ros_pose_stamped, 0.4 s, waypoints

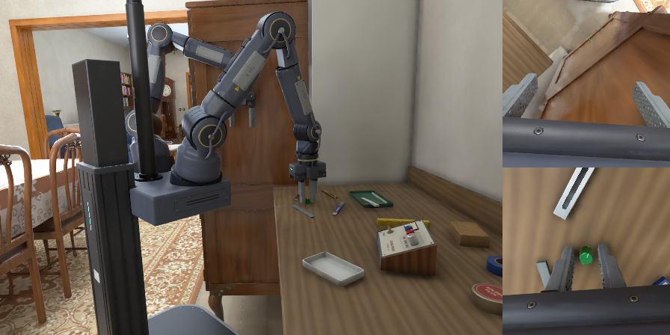R 354 -367 16, 0 1 -100, 90 -43 0, 27. L 377 -24 255, 0 0 -100, 0 100 0, 110. Camera -482 -1025 324, 66 73 -18, 74 -67 -4
right_pose: {position: {x: 0.3536, y: -0.3668, z: 0.0158}, orientation: {x: -0.847, y: -0.532, z: -0.003, w: 0.001}}
right_gripper: {position: 0.0269}
left_pose: {position: {x: 0.3767, y: -0.0238, z: 0.2550}, orientation: {x: 0.000, y: -1.000, z: -0.001, w: 0.001}}
left_gripper: {position: 0.1100}

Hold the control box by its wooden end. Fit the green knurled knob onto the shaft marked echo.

right_pose: {position: {x: 0.3420, y: -0.3877, z: 0.0642}, orientation: {x: -0.847, y: -0.532, z: -0.003, w: 0.000}}
left_pose: {position: {x: 0.3766, y: -0.0241, z: 0.2555}, orientation: {x: 0.000, y: -1.000, z: 0.000, w: 0.000}}
